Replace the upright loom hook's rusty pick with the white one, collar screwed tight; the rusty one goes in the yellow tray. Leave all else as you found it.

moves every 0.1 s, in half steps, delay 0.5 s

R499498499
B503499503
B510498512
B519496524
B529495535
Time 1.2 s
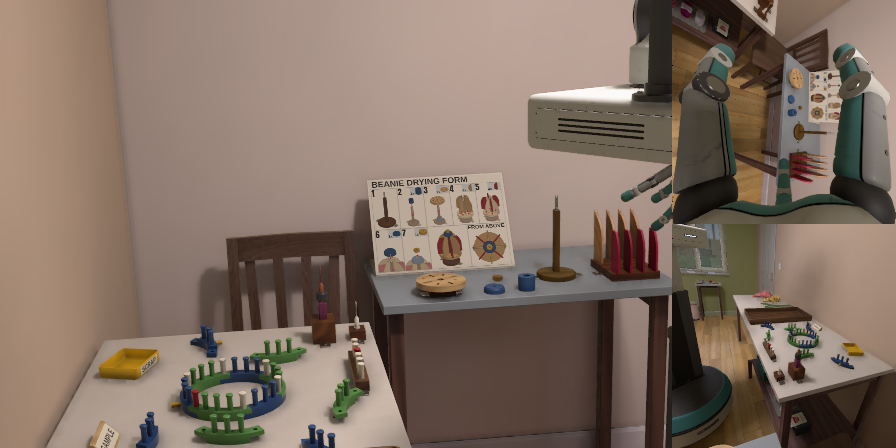C512 R645579674427552544548493587158t500410647i585472647m553573647r447573647l415472647e675447630

B538494545
B545493554
B549492560
B552492564
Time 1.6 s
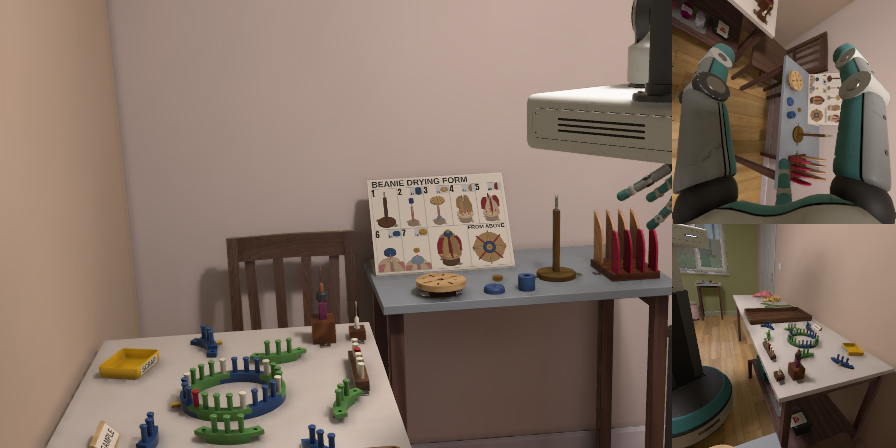C512 R639578677425552542545493589158t500410647i585472647m553573647r447573647l415472647e672447635

B553492565
B553492564
B551493562
B546493557
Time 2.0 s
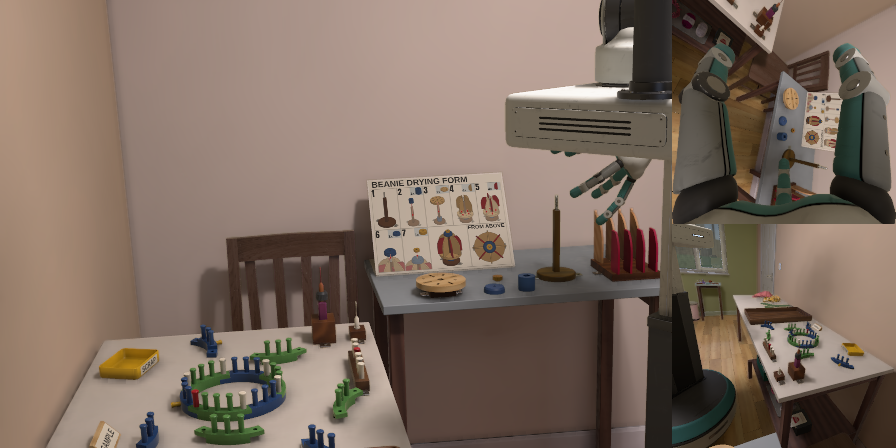C512 R613579695420552529530493595158t500410647i585472647m553573647r447573647l415472647e652447657

B539494549
B532494539
B524496529
B514497518
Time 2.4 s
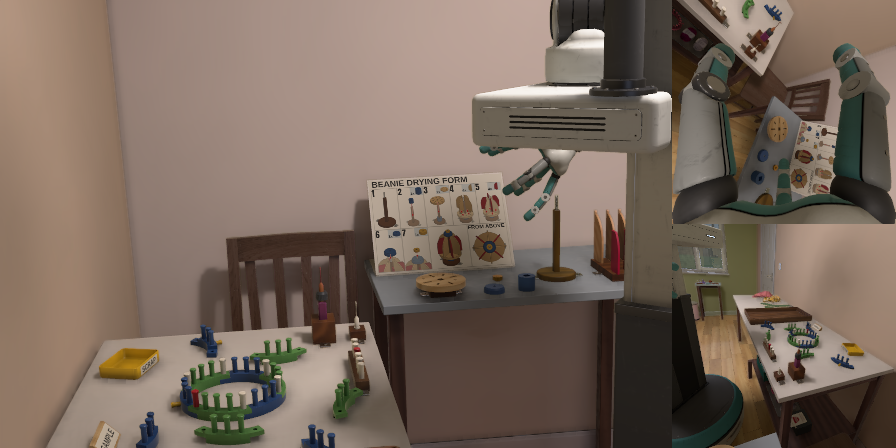C512 R578579709416552513511493599158t500410647i585472647m553573647r447573647l415472647e623447680

hold
hold
R496500493496498498500t500501500i499500500l501500500 B500500500
R484504488489494494500t500504500i496501500m498497500r502497500l504501500
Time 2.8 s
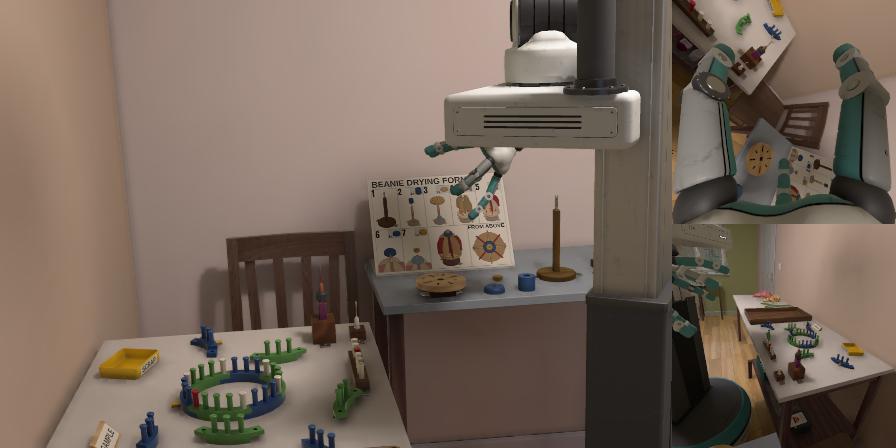C512 R554579714415552503499493600158t500410647i585472647m553573647r447573647l415472647e603447691

R470510481484490488500t500507500i493502500m496494500r504494500l507502500
R463512474477486483500t500509500i491503500m494492500r506492500l509503500
R461512468474486480500t500510500i491503500m494492500r506492500l509503500
R462512467473486479500t500508500i490503500m494492500r506492500l510503500
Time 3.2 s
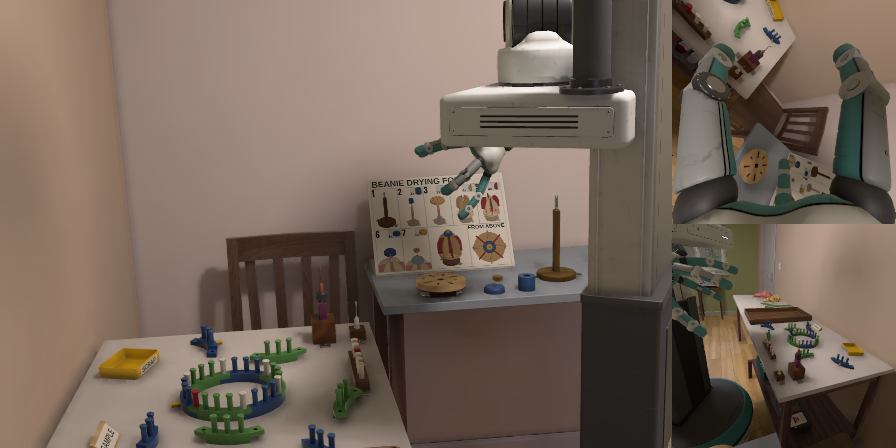C512 R552579714415552501497494600158t500410647i585472647m553573647r447573647l415472647e600447692

R465514467476486476500t500506500i490503500m494491500r506491500l510503500
R466514471479488473500t500505500i490504500m494491500r506491500l510504500
R468512473480488472500t500506500i490504500m494491500r506491500l510504500
R469512474483490469500t500507500i490504500m494491500r506491500l510504500
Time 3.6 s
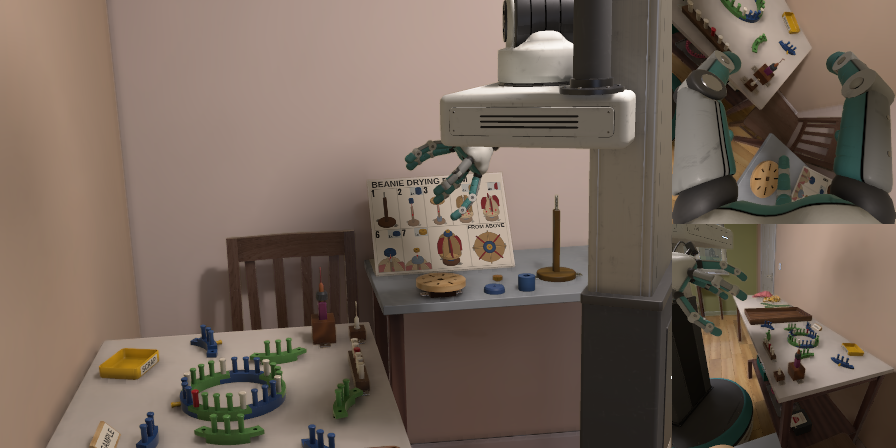C512 R545582708422561484489511599142t500421647i575475647m546564647r454564647l425475647e591445692

R467514478486492467500t500508500i490503500m493491500r507491500l511503500
R467512481489492464500t500508500i489503500m493491500r507491500l511503500
R467510484495494464500t500508500i489503500m493491500r507491500l511503500
R465510488499496463500t500509500i489504500m493491500r507491500l511504500
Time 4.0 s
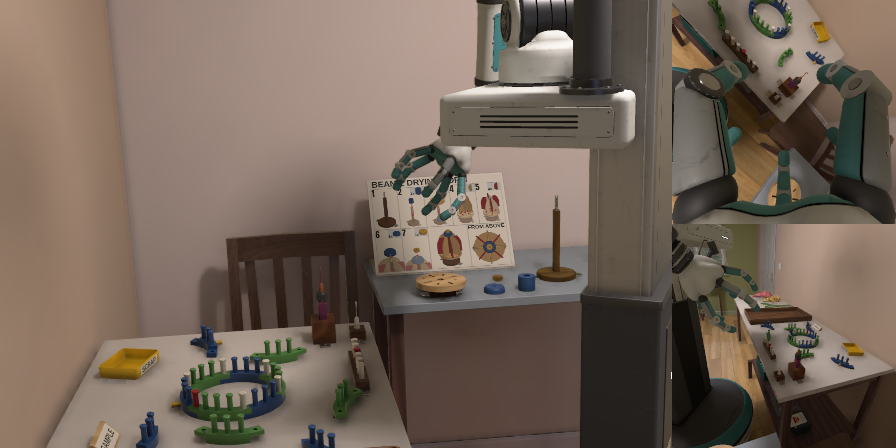C512 R538585702438570466484531594119t500429647i563480647m539553647r461553647l437480647e579444691

R461508492503496465500t500508500i489504500m493491500r507491500l511504500
R455506495508498464500t500509500i489504500m493491500r507491500l511504500
R446504497513500467500t500510500i489504500m493490500r507490500l511504500
R438502499519502470500t500511500i494502500m497495500r504495500l506502500
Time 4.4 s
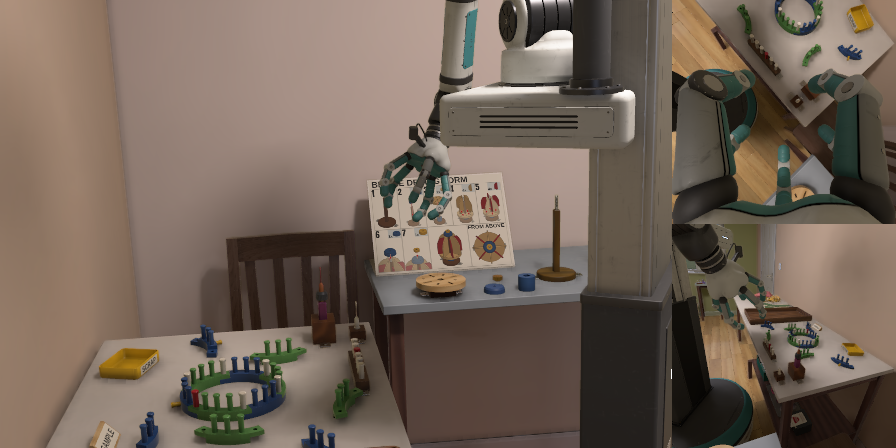C512 R531589697460581457488542590095t500439647i550484647m531543647r469543647l450484647e566443688

R428496500523504472500t500511499i494502499m497495499r504495499l506502499
R418492498527506476500t500511499i495501499m497496499r503496499
R407488494532508485500t500506500l503501500
R400484490532508491500t500505500r501498500
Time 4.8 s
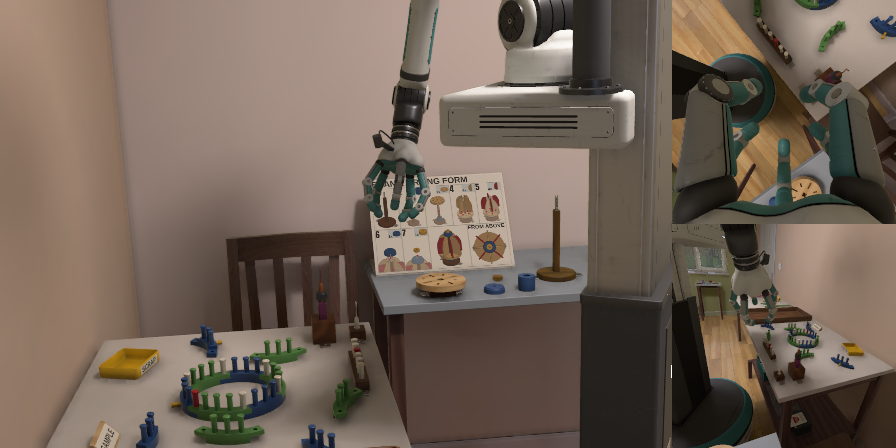C512 R521591697484591461497539592069t500451647i537488647m523532647r477532647l463488647e553442682

R407482486529508496500t500504500l501500500
R423484486523506501500t500505498i493502498m496494498r504494498l508502497
R445488490515504502500t500501500i500500501m500500501r500500501l501500500
R468492494510504502500t500502499i498501499m499498499r502498499l503501499
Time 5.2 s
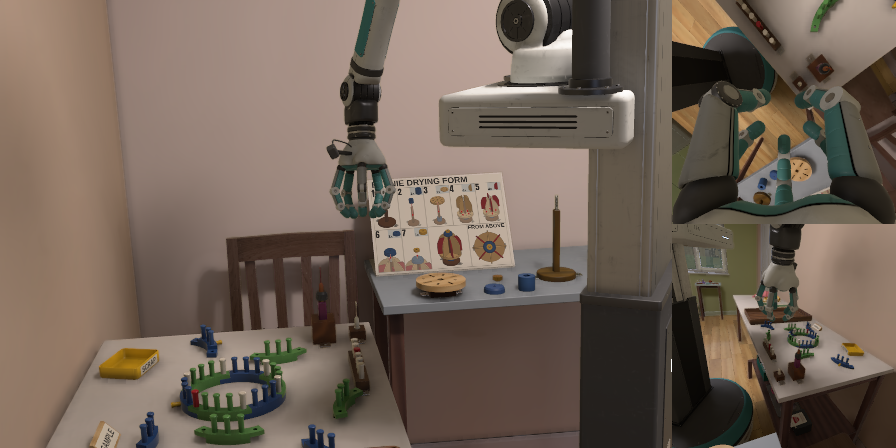C512 R504590697499598481506519598052t500464646i531490646m519527646r481527646l468490646e539440671

R487496498t500500501i503499501m502503501r498503501l497499501
hold
R503498500m501502501
Rr499501500
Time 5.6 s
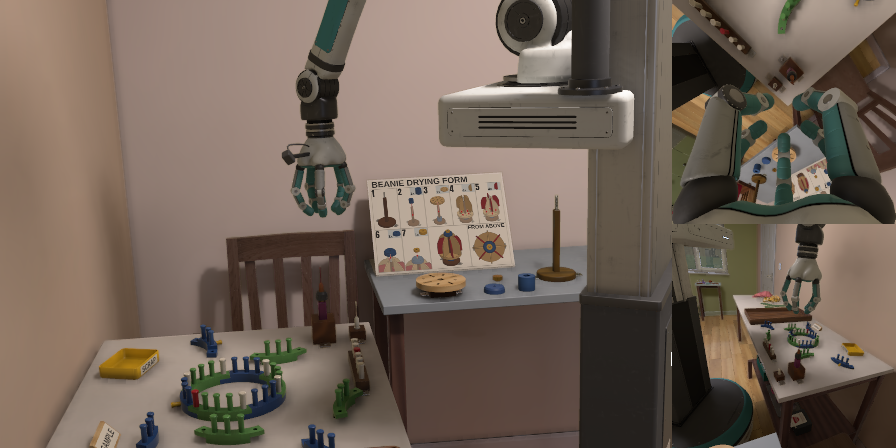C512 R486587695501600498510502599044t500468646i527491646m517523646r483523646l473491645e532440661

hold
hold
R506498500
hold
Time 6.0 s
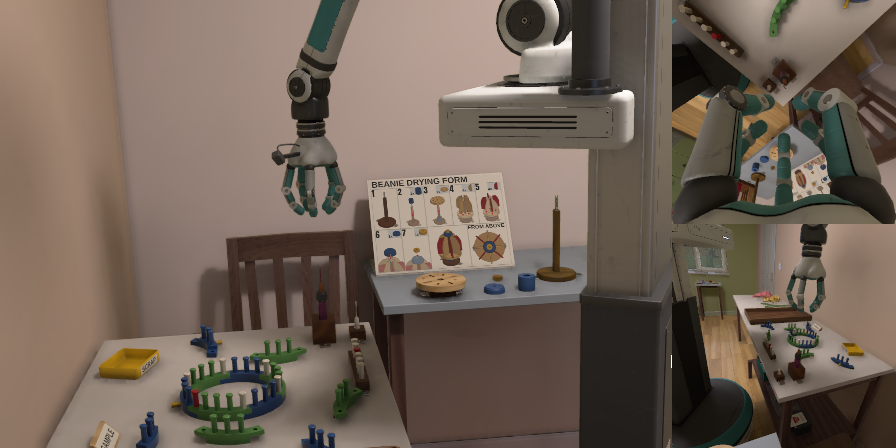C512 R484587694500600500511500599048t500468646i530490647m519526647r481526647l470490646e531440660

hold
R503498500
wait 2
R503500500
R503510500e500512500
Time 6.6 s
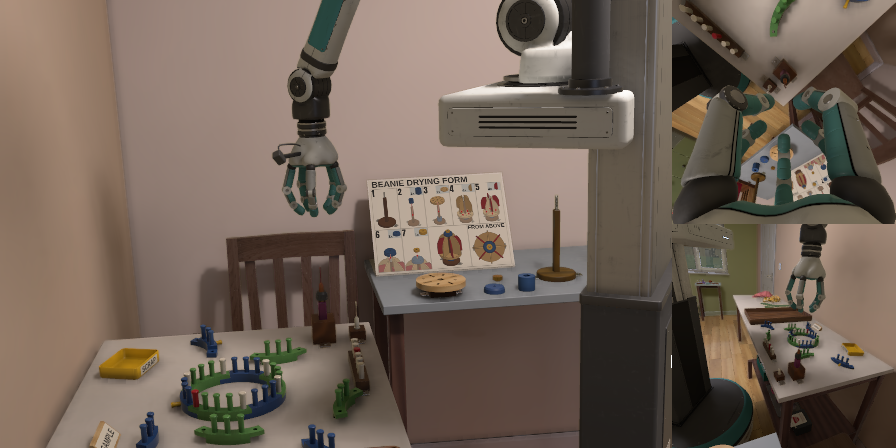C512 R485586694500600500511500599048t500468647i530490647m519526647r481526646l470490646e531439660

R503522500e500526500
R503534500e500538500
R501544499e499544501
R501554499e493552504
R503548500e494548502
R503538500e500540500
R503534500e501540499
